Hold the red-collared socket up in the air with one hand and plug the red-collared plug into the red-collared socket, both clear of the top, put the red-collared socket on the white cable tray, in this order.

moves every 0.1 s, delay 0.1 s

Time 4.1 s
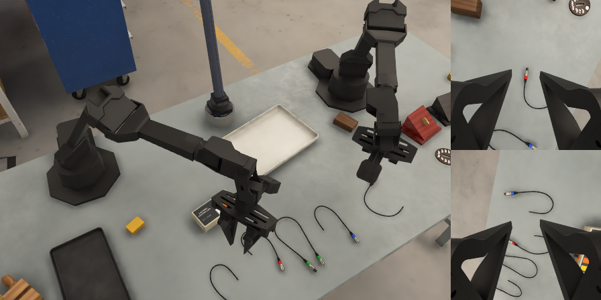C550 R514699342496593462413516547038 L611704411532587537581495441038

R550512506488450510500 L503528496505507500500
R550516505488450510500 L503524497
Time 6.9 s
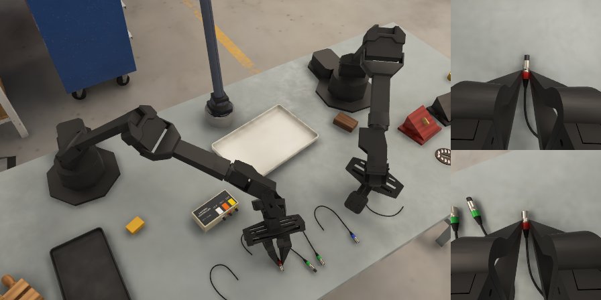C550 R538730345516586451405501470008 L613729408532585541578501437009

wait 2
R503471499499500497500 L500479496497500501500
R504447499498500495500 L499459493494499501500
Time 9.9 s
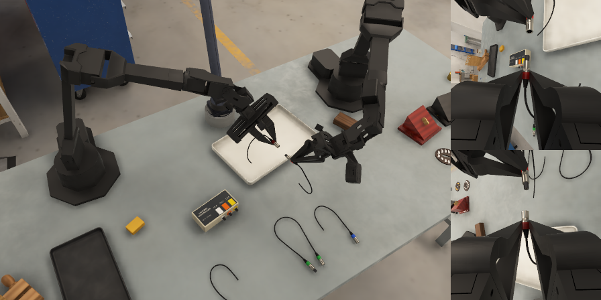C550 R536692414559579485430541441008 L547692399419559499553573542009

hold
R505493497499500497500 L498481501
R506495493498500497500 L498483501497499501500
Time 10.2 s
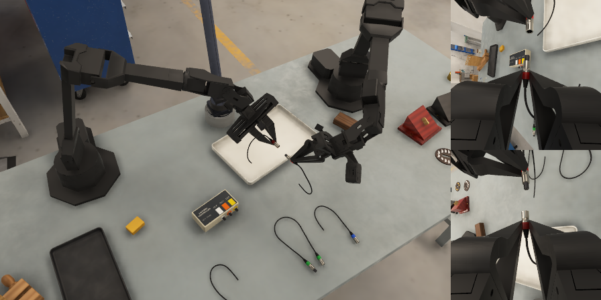C550 R536692414559579485430541441008 L547692399419559499553573542009

R507496490497499497500 L498484501498499500500
R508496488497499497500 L498484502
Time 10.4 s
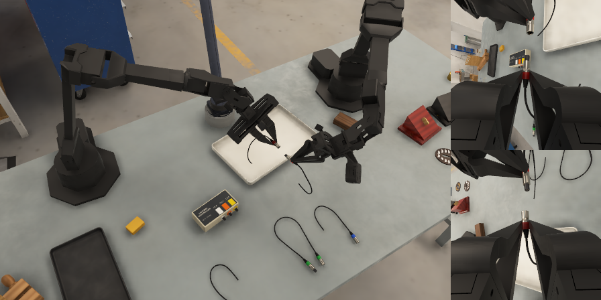C550 R536693413559579484430540441008 L546692399419559499553573543009

R508496488497499496500 L498484503498500500500
R508495488497499496500
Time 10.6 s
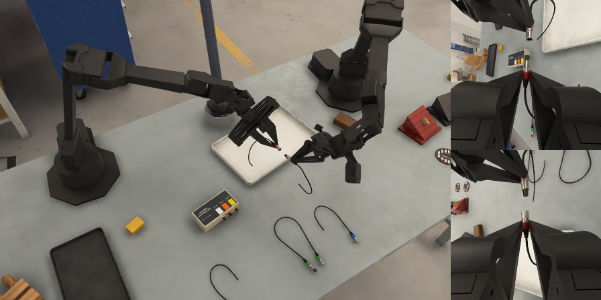C550 R537693412560578483431540439008 L546692399420560499553572544009

R507494490 L498483502497500501500
R505495492498500497500 L498482502497500501500
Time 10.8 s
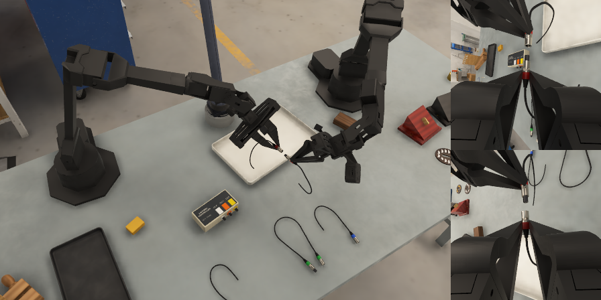C550 R538693410561577482432540439008 L546692400420560499554572545009

hold
R504494496499500498500
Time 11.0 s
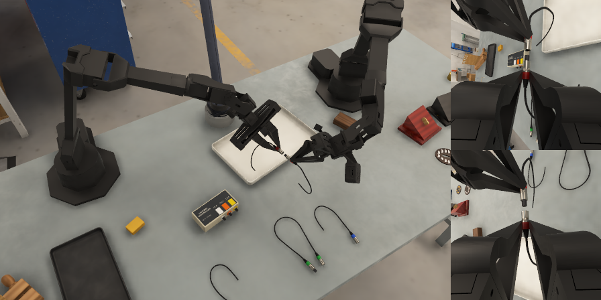C550 R538694409561577482432540438008 L546692400420560499553571545009

hold
hold
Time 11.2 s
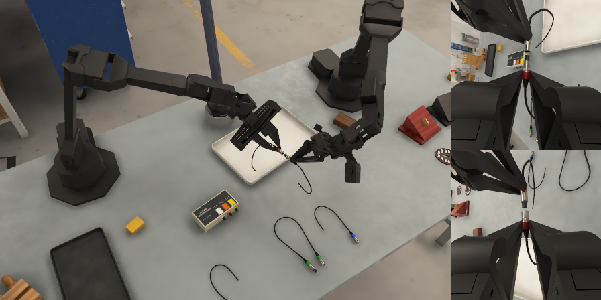C550 R538694409561577481432539438008 L546692400420560499553571545009

hold
R502492499
hold
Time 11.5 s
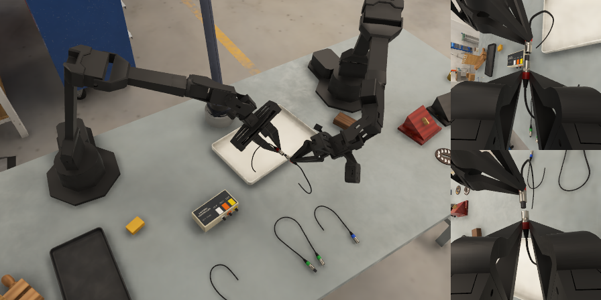C550 R538694409561577481432539438008 L546692400420560499553571545009

hold
R502489499500501497500 L497482501495500501500
R501486498 L496482501494501501500
L496482501
R501486498500501497500 L496482501493502501500
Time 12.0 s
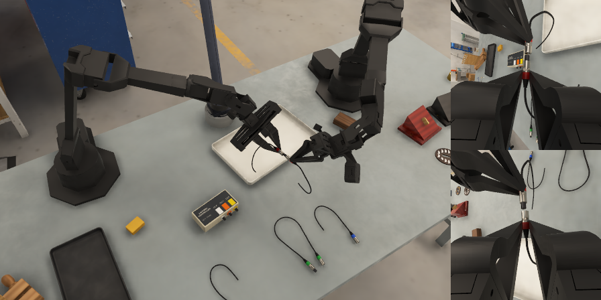C550 R538694409561577481432539438008 L546692400420560499554572545009

R501486497
R501486497499501496500 L497482502
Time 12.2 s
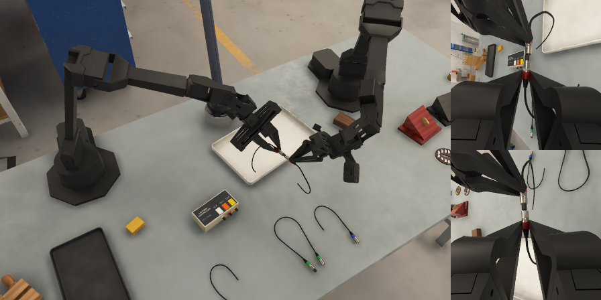C550 R538694409561577481431539439008 L546692400420560499554572543009

hold
hold
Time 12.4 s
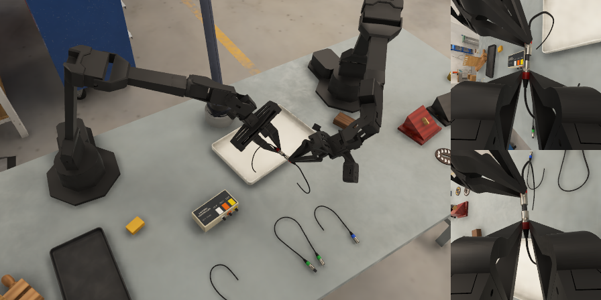C550 R538694409561577480431539439008 L545692400420560499554572543009

L497482502
R501487499500500497500
